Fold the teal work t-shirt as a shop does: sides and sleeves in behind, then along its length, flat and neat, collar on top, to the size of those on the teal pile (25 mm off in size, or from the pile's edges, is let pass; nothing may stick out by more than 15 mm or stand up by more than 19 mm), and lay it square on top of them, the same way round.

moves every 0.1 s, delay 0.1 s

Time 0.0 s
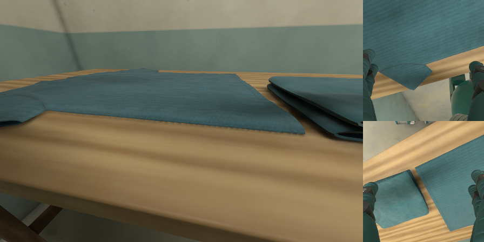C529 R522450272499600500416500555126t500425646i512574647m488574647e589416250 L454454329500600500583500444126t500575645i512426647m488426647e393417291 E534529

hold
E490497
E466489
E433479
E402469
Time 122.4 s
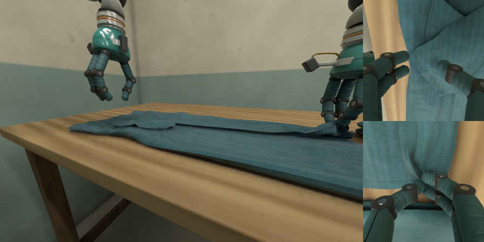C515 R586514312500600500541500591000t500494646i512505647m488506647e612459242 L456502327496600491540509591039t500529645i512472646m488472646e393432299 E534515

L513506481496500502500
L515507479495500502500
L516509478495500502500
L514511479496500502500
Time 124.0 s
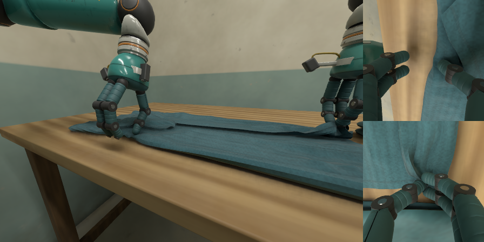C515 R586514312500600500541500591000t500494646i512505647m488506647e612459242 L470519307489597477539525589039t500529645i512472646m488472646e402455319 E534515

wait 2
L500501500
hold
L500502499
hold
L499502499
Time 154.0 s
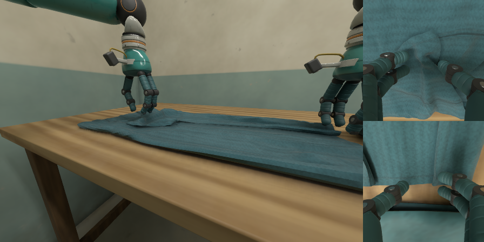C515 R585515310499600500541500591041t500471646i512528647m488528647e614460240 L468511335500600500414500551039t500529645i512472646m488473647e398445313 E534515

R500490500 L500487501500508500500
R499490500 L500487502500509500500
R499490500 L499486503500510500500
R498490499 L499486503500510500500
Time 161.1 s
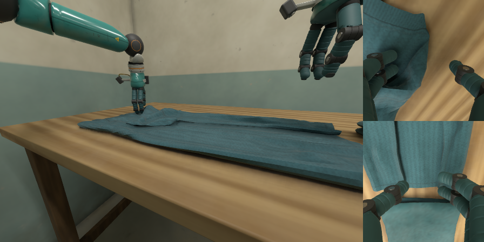C515 R567489311499600500540500591041t500471646i512528647m488528647e604446248 L455518385498597525491475596073t500546645i512455646m488455647e401454319 E534515

L499500521
L499500521
L498500520e510507508
L498500520501500501500e511505508
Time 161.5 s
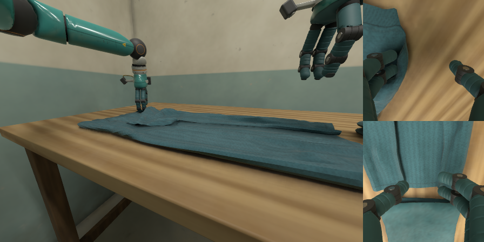C515 R567489311499600500540500591041t500471646i512528647m488528647e604446248 L454518393498597525491475596073t500546645i512455646m488455647e406459323 E534515

L498499521
L498499521
L498496518
L499493514
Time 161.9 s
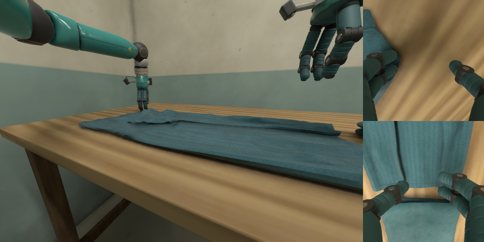C515 R567490311499600500540500591041t500471646i512528647m488528647e604447248 L453518402497597525491474596073t500546645i512455646m488455647e411462327 E534515

L499486509
L499480506
L500480503
L501483501
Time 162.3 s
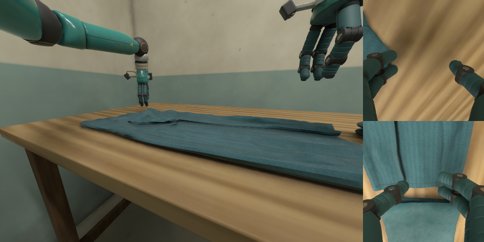C515 R567490311499600500540500591041t500471646i512528647m488528647e604447248 L453511406497597526491474596073t500546645i512455646m488455647e414462329 E534515

L500485498500501500500
L499487496499501500500
L500486495498501500500
L500487493498502500500
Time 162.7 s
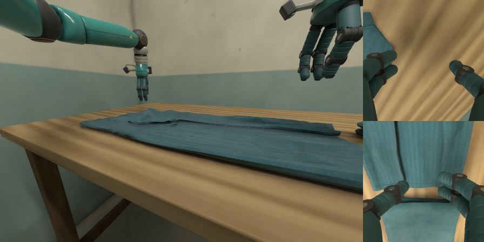C515 R567490311499600500540500591041t500471646i512528647m488528647e604447248 L453505405498597525492475597073t500546645i512455646m488455647e415460329 E534515

L499488491498503500500
L499488490498503500500
L499489488497503500500
L500490486497504500500
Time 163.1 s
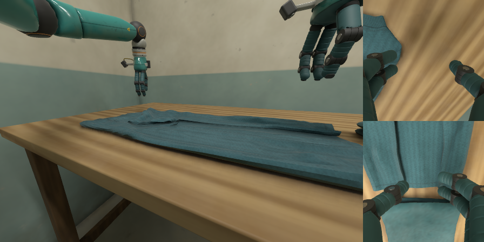C515 R567490311499600500540500591041t500471646i512528647m488528647e604447248 L452500401499598522496478597073t500546645i512455646m488455647e413458328 E534515

L499490484497504500500
L499491483497504500500
L499492481496505499500
L499493480495505499500
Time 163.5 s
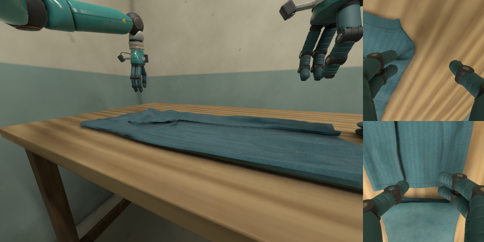C515 R567490311499600500540500591041t500471646i512528647m488528647e604447248 L452496395500598519502481598073t500546645i512455646m488455647e410455325 E534515

L499494478496505499500
L499495476496506499500
L498495475495506499500
L499496476495506499500
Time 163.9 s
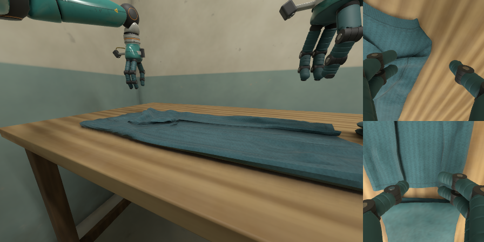C515 R567490311499600500540500591041t500471646i512528647m488528647e604447248 L452493384503599512511488599073t500546645i512455646m488455647e405452321 E534515

L499499485
L500500495
hold
hold
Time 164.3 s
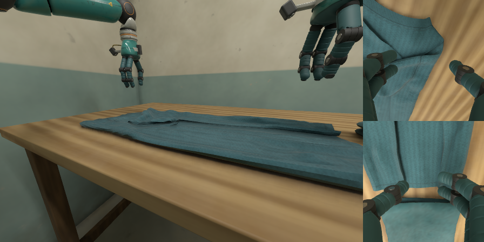C515 R567490311499600500540500591041t500471646i512528647m488528647e604447248 L452492378504600508515491598073t500546645i512455646m488455647e402449318 E534515

L500500500
hold
L501500499500503501500t500491500i500509500m500508500
L503501499499509501500t500488500i500512500m500512500
L505501498499513501500t500488500i500512500m500512500
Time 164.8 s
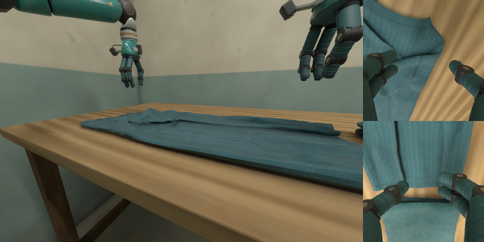C515 R567490311499600500540500591041t500471646i512528647m488528647e604447248 L452492378503600508517491598070t500544645i512457647m488456647e402449318 E534515

L506502497499514501500t500490500i500511500m500512500
L506502497499515502500t500496500i500503500m500503500
L506503497499515502500t500498500i500502500m500503500
L506503497499516501500t500497499i500502499m500503499
